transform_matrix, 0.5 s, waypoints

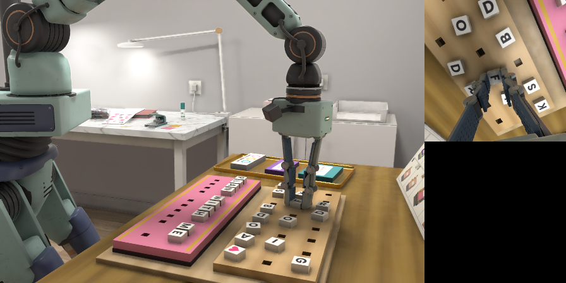R 579 -222 45, 0 0 -100, -78 63 0, 22. Base. Camera 385 -993 307, 4 98 -20, 100 -4 0
matrix: -0.627 -0.779 -0.005 0.579 -0.779 0.627 -0.002 -0.222 0.004 0.003 -1.000 0.045; gripper: 0.022
base: 0.000 0.000 0.000

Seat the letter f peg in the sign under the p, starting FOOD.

matrix: -0.560 -0.829 -0.005 0.577 -0.829 0.560 0.006 -0.223 -0.002 0.008 -1.000 0.067; gripper: 0.014
